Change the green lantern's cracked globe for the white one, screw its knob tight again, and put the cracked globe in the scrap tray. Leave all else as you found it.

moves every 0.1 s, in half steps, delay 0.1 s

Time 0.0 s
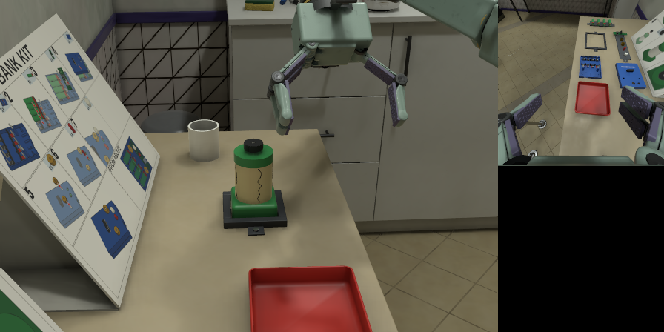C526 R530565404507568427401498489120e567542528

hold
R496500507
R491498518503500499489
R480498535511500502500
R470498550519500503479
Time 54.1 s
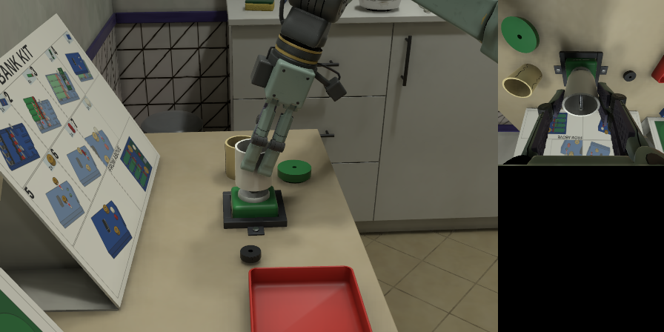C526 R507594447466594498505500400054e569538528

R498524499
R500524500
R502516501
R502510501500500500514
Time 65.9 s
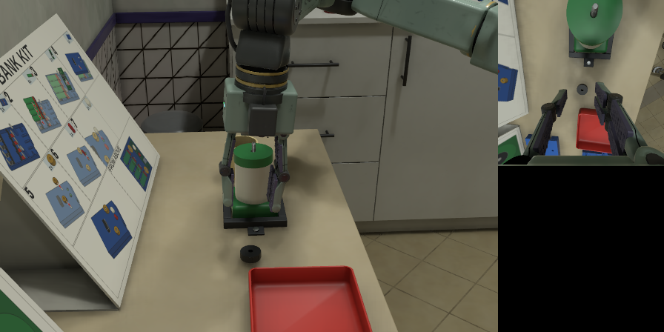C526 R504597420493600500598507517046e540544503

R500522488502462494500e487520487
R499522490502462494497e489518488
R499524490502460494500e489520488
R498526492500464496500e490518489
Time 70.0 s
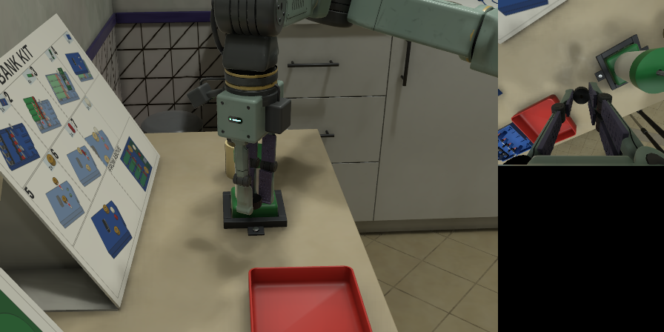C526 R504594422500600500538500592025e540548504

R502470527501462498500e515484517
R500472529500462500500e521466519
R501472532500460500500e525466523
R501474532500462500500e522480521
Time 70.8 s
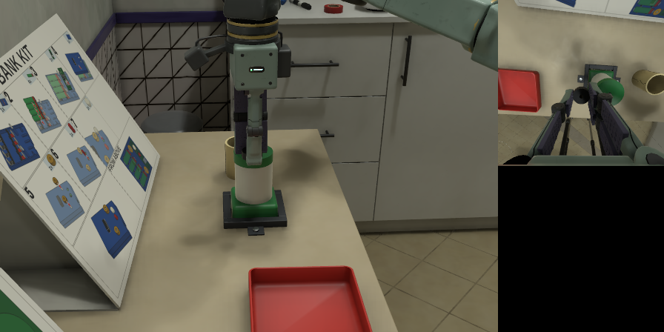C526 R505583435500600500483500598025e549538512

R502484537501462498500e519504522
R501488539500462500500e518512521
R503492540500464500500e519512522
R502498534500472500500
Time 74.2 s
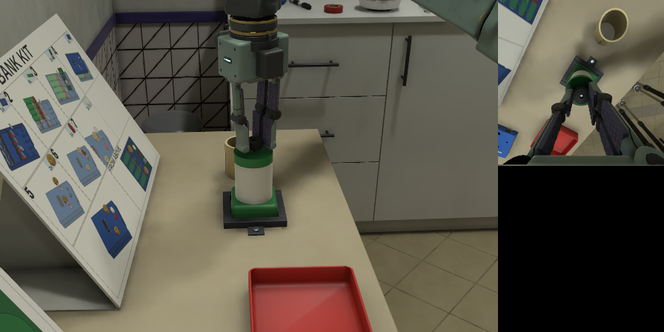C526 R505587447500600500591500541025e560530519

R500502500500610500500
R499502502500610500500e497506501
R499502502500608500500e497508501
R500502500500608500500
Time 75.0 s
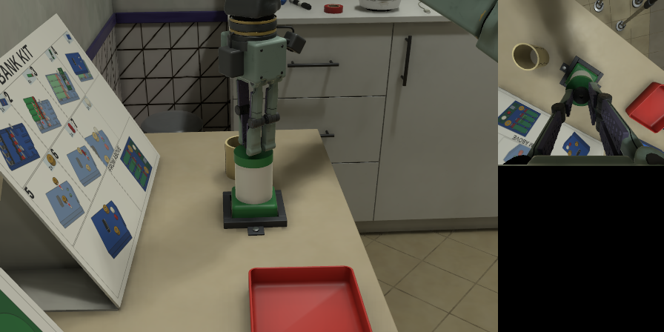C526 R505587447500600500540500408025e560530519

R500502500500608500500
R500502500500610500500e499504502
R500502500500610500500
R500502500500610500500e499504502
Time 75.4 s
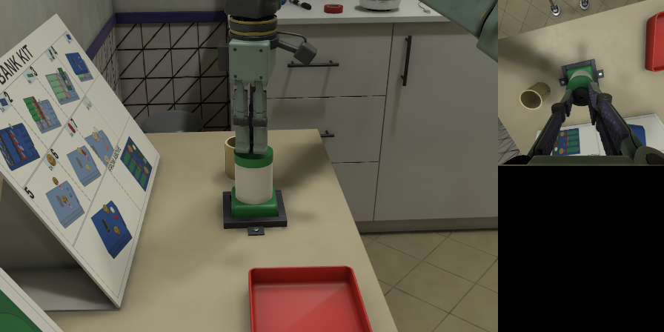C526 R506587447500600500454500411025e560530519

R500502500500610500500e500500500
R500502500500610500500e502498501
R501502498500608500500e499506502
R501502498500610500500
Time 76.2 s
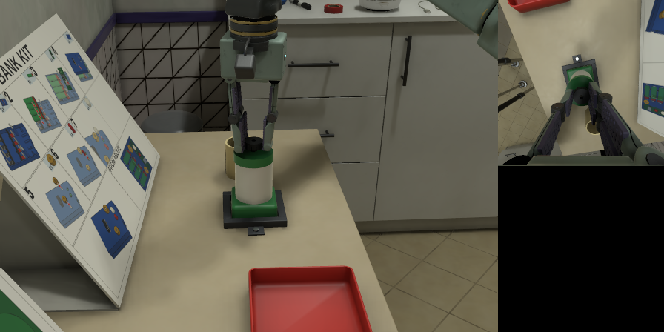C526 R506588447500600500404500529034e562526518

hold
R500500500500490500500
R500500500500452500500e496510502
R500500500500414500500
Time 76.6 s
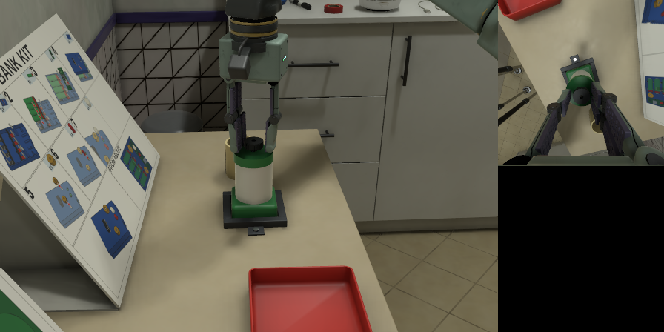C526 R506588447500600500400500508035e561527519

R498498499500394500500
R500500500500388500500e487538506
R500500500500388500500
R500500500500388500500e489530502
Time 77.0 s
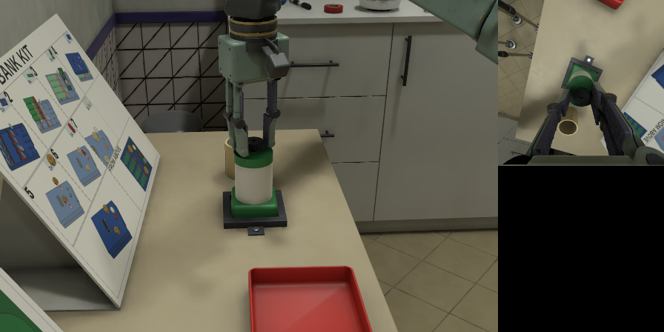C526 R506587447500600500419500442035e559535520

R498500499500386500500
R500500500500386500500
R500500500500386500500e490530501
R500500500500388500500e494514498
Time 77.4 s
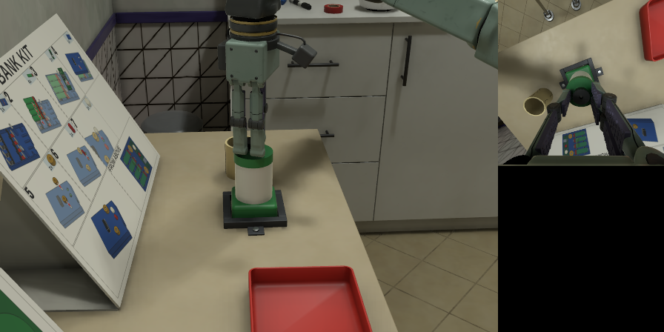C526 R506587447500600500498500400035e556542520

R500500500500386500500e499494497
R500500500500388500500e500500500
R500500500500386500500e501492498
R500500500500388500500e501492498
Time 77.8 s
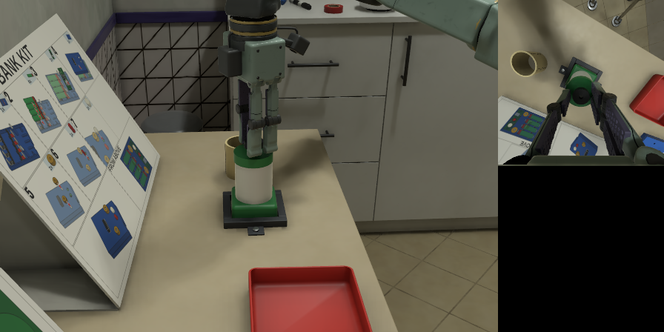C526 R506587447500600500572500430035e556542520

R500500500500384500500
R500500500500386500500e498502499
R500500500500384500500e501492498
R500498500500386500500e500500500
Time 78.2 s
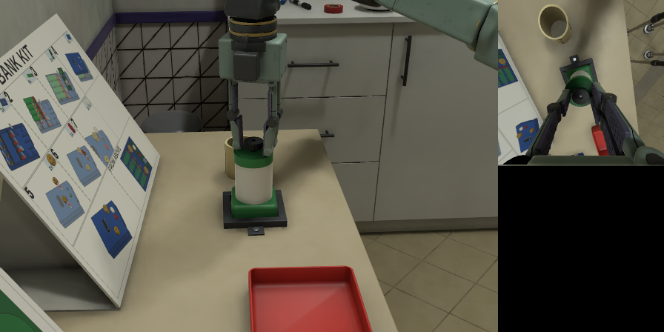C526 R506587447500600500600500495035e556541520

R500500500500384500500e500500500
R498502499500384500500e502496501
R500500500500384500500e499506502
R500500500500388500500e500502500
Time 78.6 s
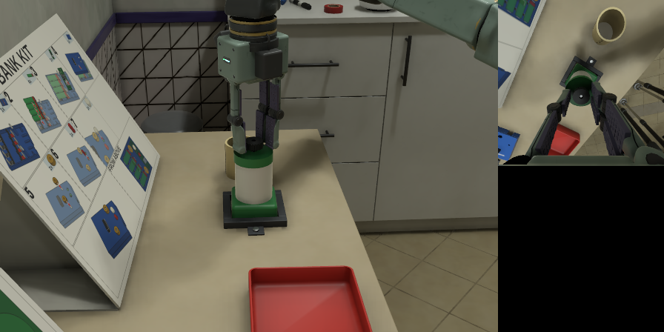C526 R506587447500600500564500577035e556542520

R500500500500388500500e505494503
R500498500500386500500e498502499
R500500500500386500500e500500500
R499500502498384499500e502500501
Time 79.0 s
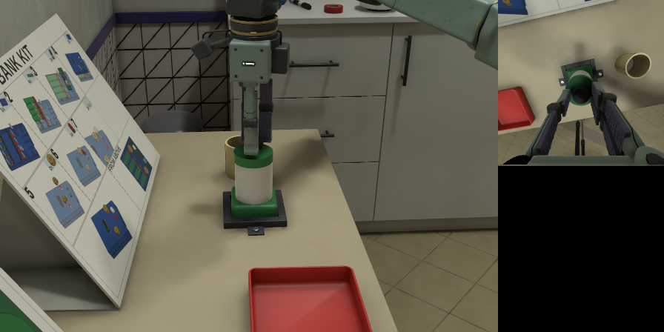C526 R506587447500600500496500600035e556542520

R500500500500388500500e499508502
R500500500500396500482
R500500500500432500500
R500500500
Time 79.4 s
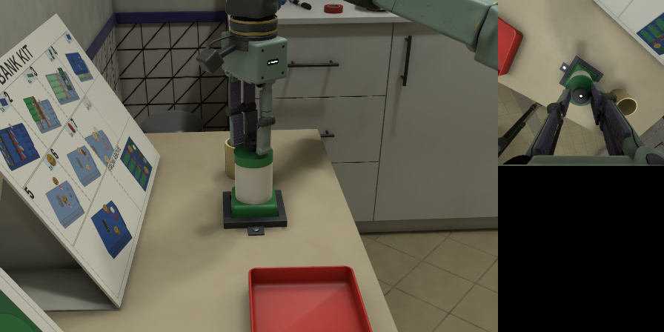C526 R506587447500600500434500575031e555545520

hold
hold
R500500500500502500500
hold
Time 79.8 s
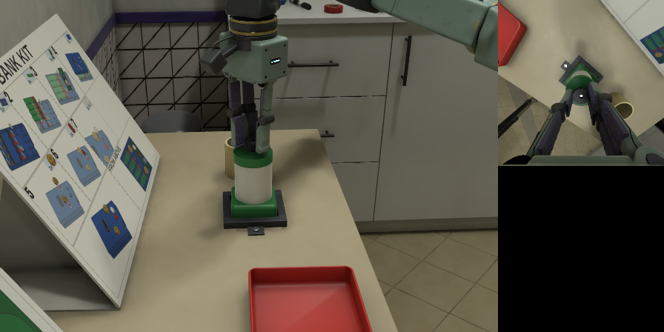C526 R506587447500600500433500574025e555545520

hold
R500500500500546500500e506480499
R500500500500592500500
R500500500500612500500e512466500
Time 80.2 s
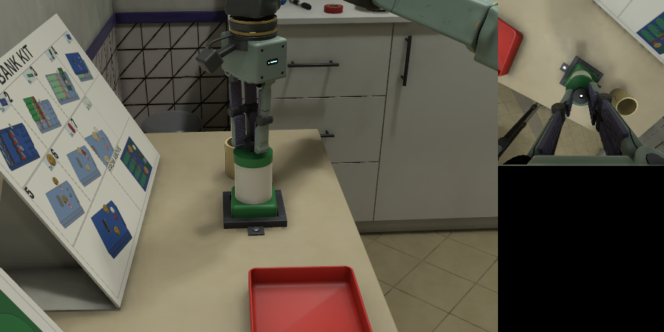C526 R506587447500600500460500592025e556542520

R500500500500612500500
R500500500500614500500e511462498
R500500500500612500500
R500500500500612500500e512460493
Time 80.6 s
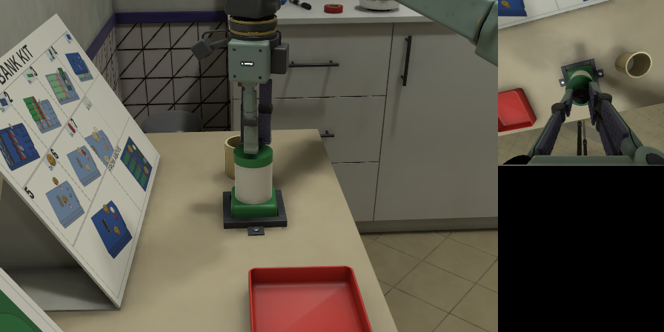C526 R506587447500600500548500588025e558535520

R500500500500612500500
R500500500500614500500e506478494
R500500500500612500500e501494498
R500500500500612500500
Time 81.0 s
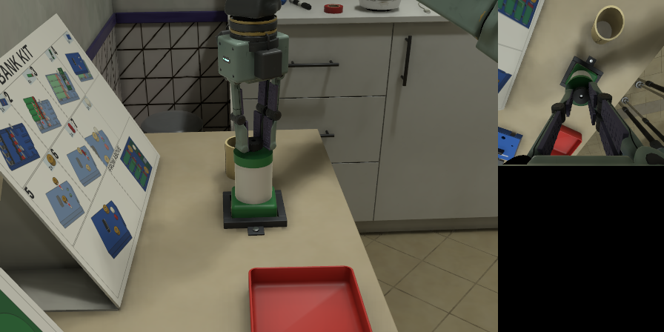C526 R505587447500600500594500535025e560530519

R500500500500614500500e497506501
R500500500500612500500
R500500500500614500500e497508501
R500500500500614500500
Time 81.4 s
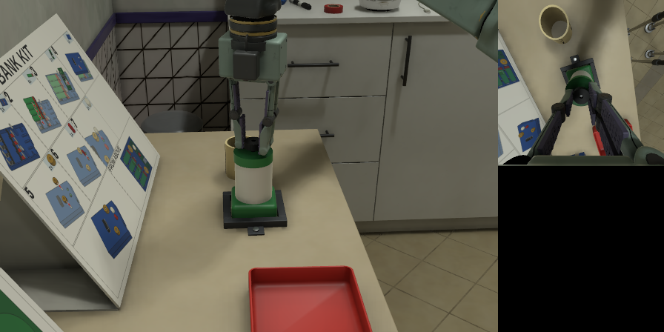C526 R505587447500600500589500455025e560530519

R500500500500614500500e498502499
R500500500500614500500e499502502
R500500500500614500500
R500500500500614500500e500498500
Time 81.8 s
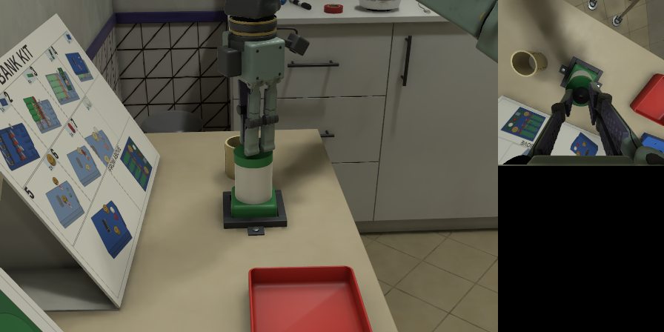C526 R505587447500600500528500404025e560530519

R500500500500614500500
R500500500500614500500e500502500
R500500500500612500500e500502500
R500500500500614500500e502498501
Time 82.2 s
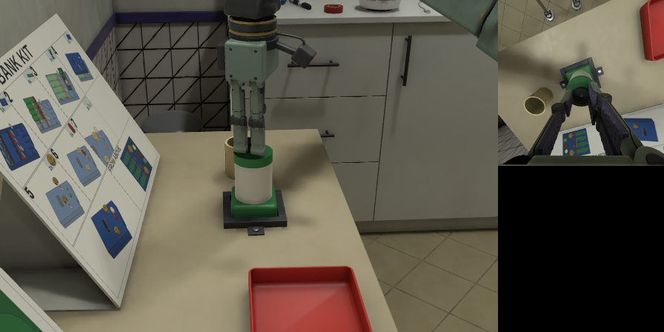C526 R505587447500600500449500414025e560530519

R500500500500612500500e499504502
R501500498500612500500
R500500500500614500500e500502500
R500500500500612500500e502500501
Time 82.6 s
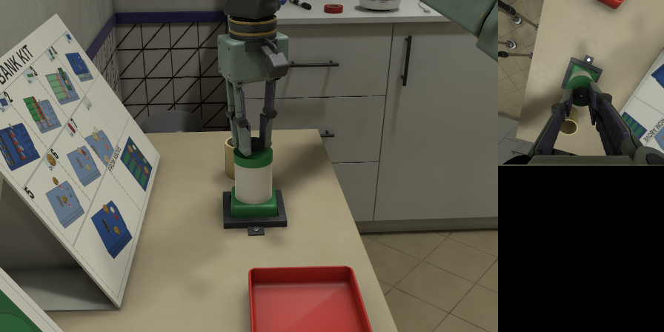C526 R506587447500600500403500478025e560529519

R500500500500608500510
R500500500500568500500
R500500500500528500500
hold
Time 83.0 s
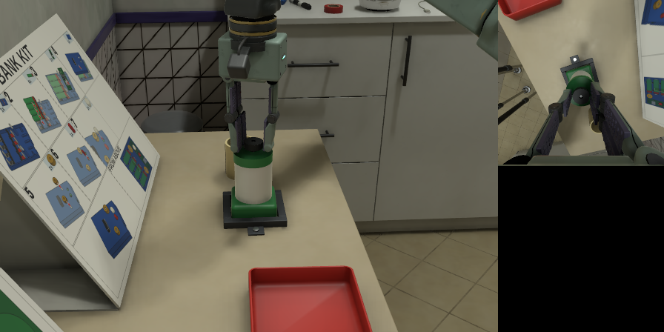C526 R506587447500600500405500530035e561528519

R500500500500490500500
R500500500500452500500
R500500500500414500500e491524503
R500500500500394500500
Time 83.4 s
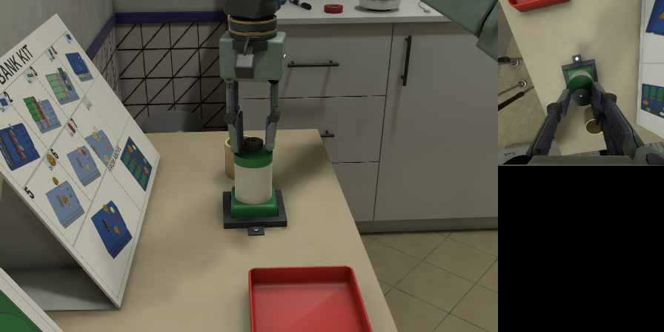C526 R506587447500600500400500498035e560531519

R500500500500388500500
R501502498500388500500e488538504
R498500499500388500500
R500500500500384500500e491532503
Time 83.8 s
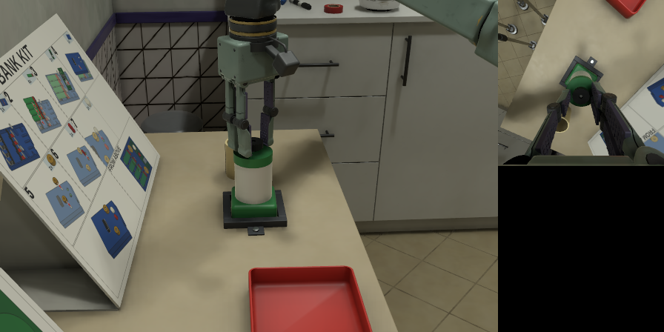C526 R506587447500600500432500426035e557539520

R500500500500386500500
R500500500500386500500e497508501
R500502500500388500500e501492498
R500500500500384500500
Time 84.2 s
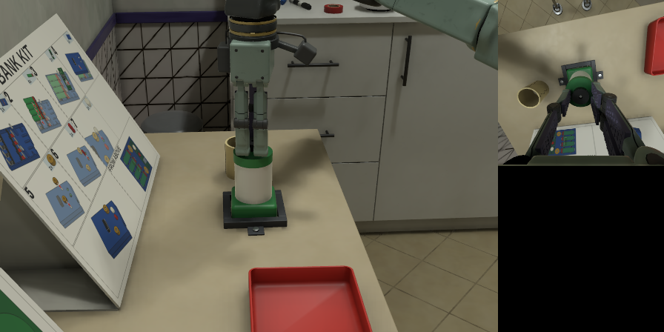C526 R505587447500600500507500400035e556541520

R500500500500384500500e500502500
R500500500500386500500e503492499
R500498500500386500500e500500500
R500500500500386500500e500498500
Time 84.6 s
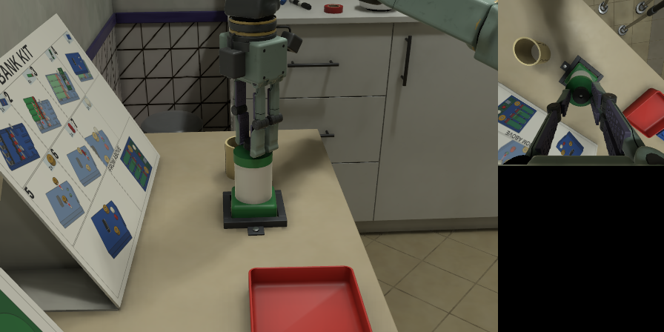C526 R506587447500600500579500439035e556542520

R500502500500388500500e503494502
R500500500500388500500
R500500500500388500500e498502499
R500500500500386500500e503490499
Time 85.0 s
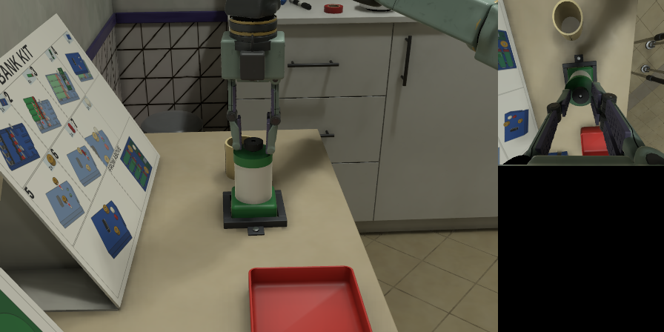C526 R505588447500600500599500516035e556542520

R500498500500388500500
R500500500500386500500e498502499
R500502500500386500500e503490499
R502500501500388500500e500502500
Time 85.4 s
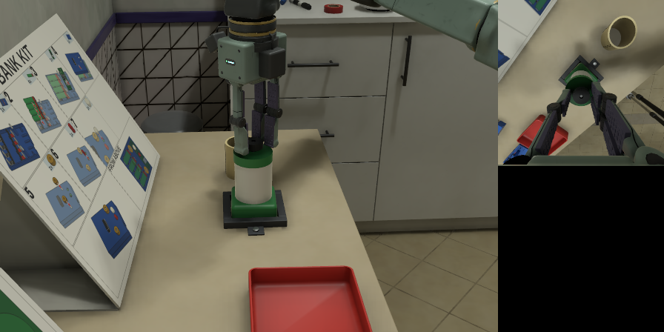C526 R505587447500600500555500584035e556541520

R500500500500388500500e502504504
R498500499500384500500e502496501
R500500500500386500500e498502499
R500500500500386500500
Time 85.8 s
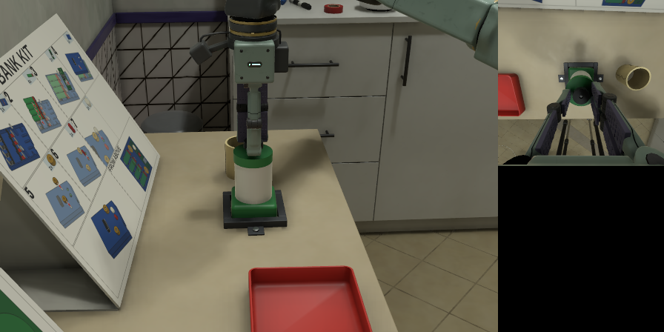C526 R506587447500600501476499597035e556542520

R500500500498396499482e493528500
R500500500500436500500
R500500500500478500500
hold
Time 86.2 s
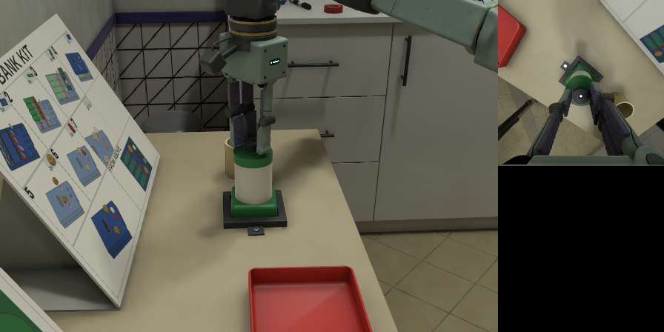C526 R506587447500600500433500574026e555546520

hold
hold
hold
R500500500500546500500
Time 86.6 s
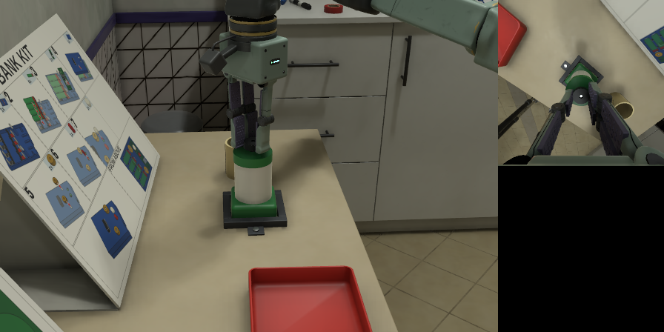C526 R506587447500600500435500576025e555546520

R500500500500592500500e506476499
R500500500500614500500
R500500500500612500500e510466499
R500500500500612500500
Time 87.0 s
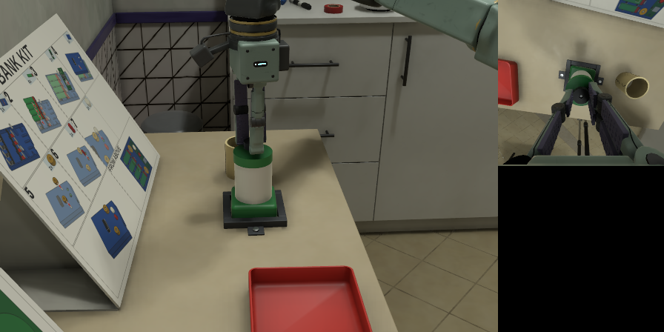C526 R506587447500600500509500600025e557541520

R500500500500612500500e511464498
R500500500500614500500
R500500500500614500500e513460494
R500500500500614500500
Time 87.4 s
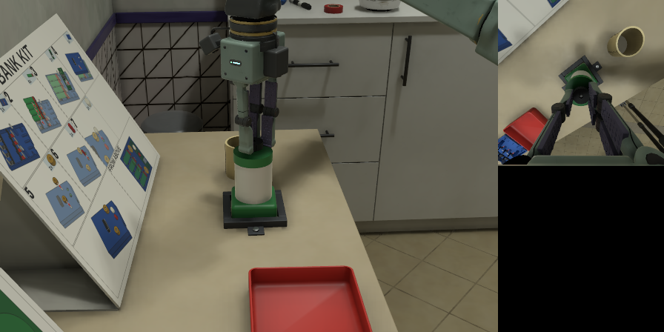C526 R506587447500600500572500569025e559533520

R500500500500614500500
R500500500500614500500e502488497
R500500500500614500500
R500500500500614500500e497506501
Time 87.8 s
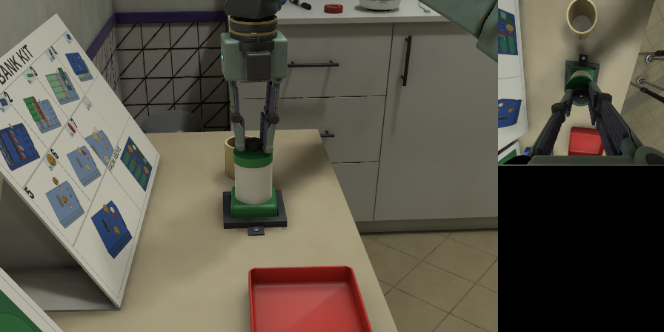C526 R505587447500600500600500494025e560529519

R500500500500614500500
R500500500500612500500e497504501
R500500500500614500500e498502499
R500500500500614500500
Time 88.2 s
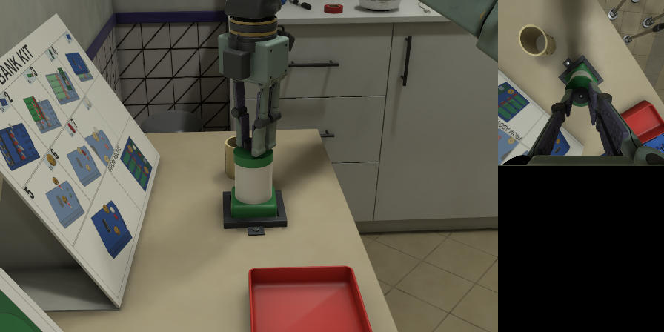C526 R505587447500600500565500424025e560530519

R500500500500614500500e500500500
R500500500500614500500
R500500500500614500500e496510502
R500500500500614500500
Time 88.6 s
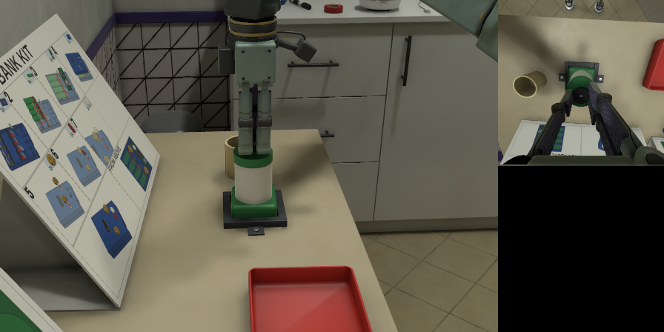C526 R505588447500600500488500401025e560530519

R500500500500614500500e499504502
R500500500500612500500e501504503
R500500500500614500500
R500500500500614500500e500502500
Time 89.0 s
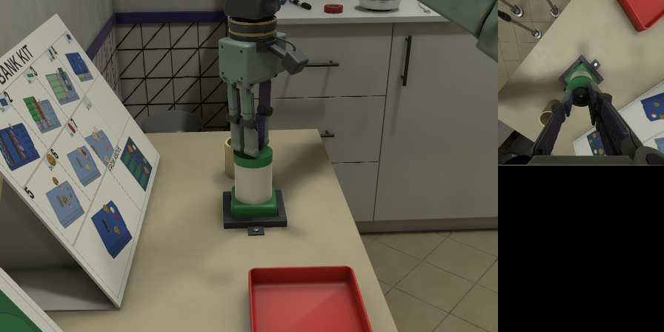C526 R505588447500600500419500441025e560529519

R500500500500614500500
R500500500500614500500
R500500500500604500510
R501500498502570501500
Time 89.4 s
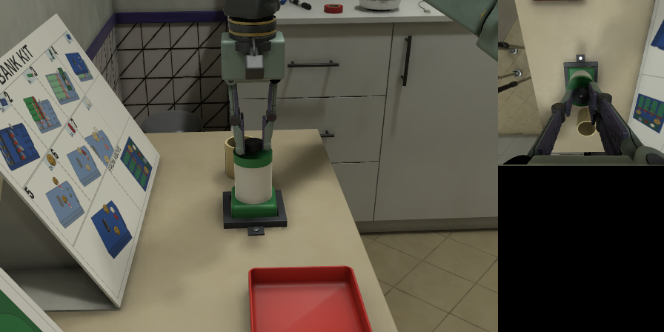C526 R505588447501600500402501518026e561526518

R500500500502530501500
R500500500500506500500e503492499
R500500500500490500500e502498501
R500500500500452500500e495514504
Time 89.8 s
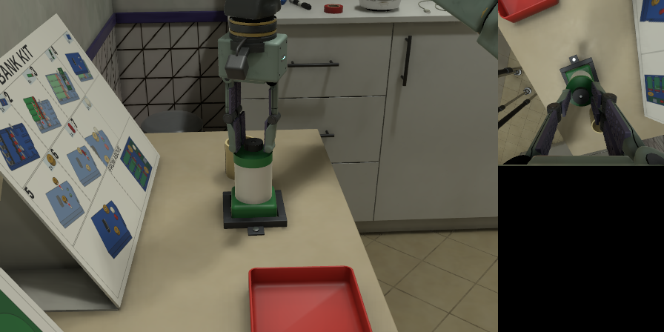C526 R506588447500600500403500524035e562525518

R500500500500414500500
R500500500500392500500e487540509
R500500500500386500500
R500500500500386500500e488534504
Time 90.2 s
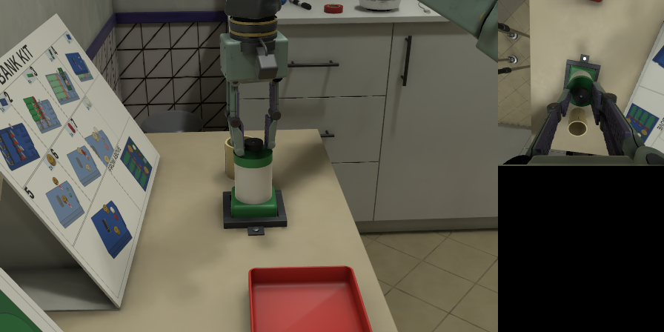C526 R506587447500600500409500459035e559532519

R500500500500386500500
R500502500500388500500
R500502500501388498500e487534501
R498500499501384498500
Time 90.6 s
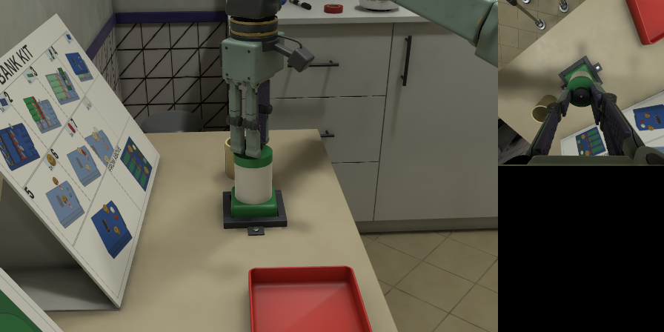C526 R506588447500600500468500405035e557540520

R501498498500386500500e491526499
R500502500500388500500e502498501
R500500500500386500500e501492498
R500498500500384500500e499506502
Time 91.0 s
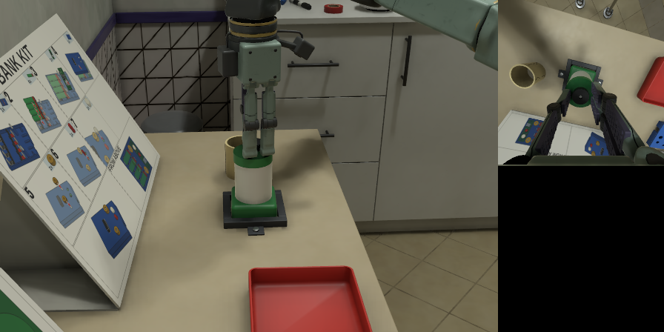C526 R506587447500600500556500417035e556542520

R500502500500384500500e502498501
R499502502500386500500e501492498
R500500500500386500500
R500500500500386500500e502498501
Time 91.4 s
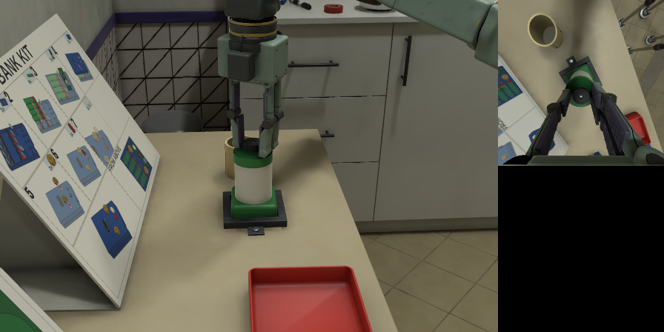C526 R505588447500600500599500485035e556543520

R500500500500386500500e503490499
R500498500500388500500e498504499
R500500500500388500500e502498501
R500500500500386500500e503494502
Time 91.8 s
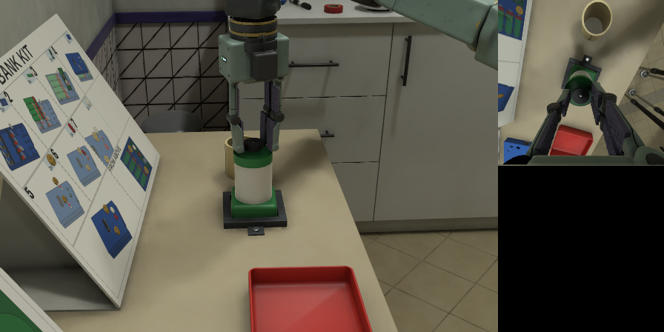C526 R505588447500600500584500554035e556542520

R500498500500386500500e497508501
R500500500500388500500e502498501
R498502499500386500500e501492498
R500500500500386500500
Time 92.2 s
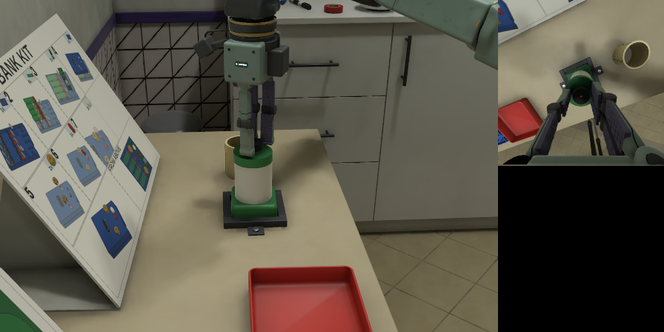C526 R505588447500600500517500599035e556541520

R500500500500388500500e500500500
R500500500500386500500e503492499
R502500501500394500482
R500500500500434500500e496514500
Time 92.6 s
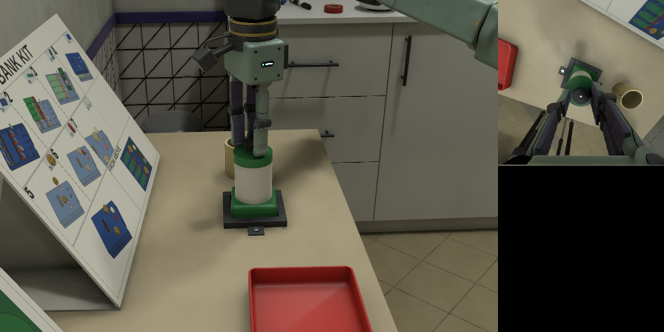C526 R506588447500600500441500581035e556543520

hold
hold
hold
hold
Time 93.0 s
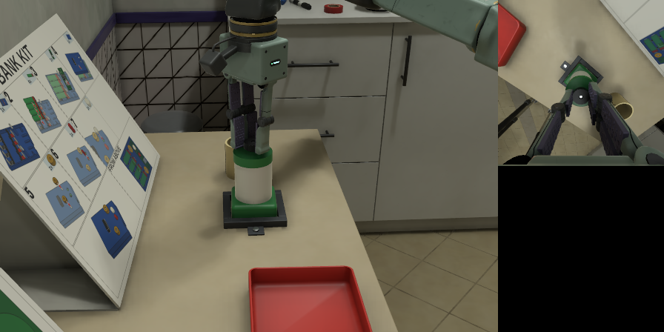C526 R505588447499600500433499574025e556544520

hold
R502500501498546499500
R502500501498592499500e509476501
R500500500500614500500
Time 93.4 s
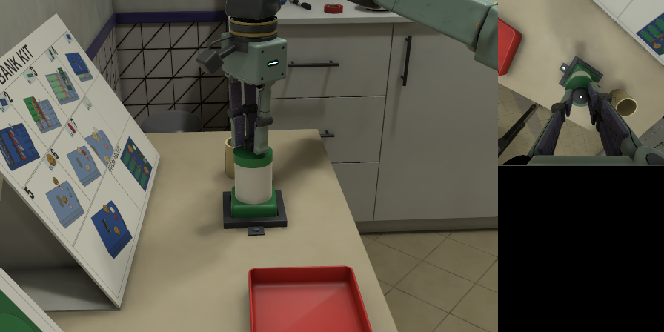C526 R505588447499600500459500591025e557542520

R500500500501614498500e509464497
R501500498498612499500e510464495
R500500500500612500500
R500500500500614500500e510464495
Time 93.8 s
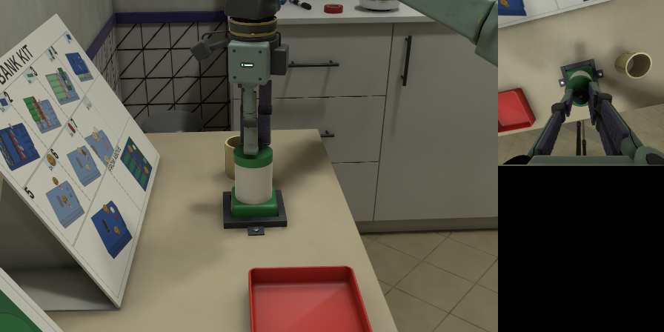C526 R505588447500600501548500588025e559534520

R500500500500614500500
R500500500500614500500e506486499
R500500500500612500500
R500500500500614500500e500500500
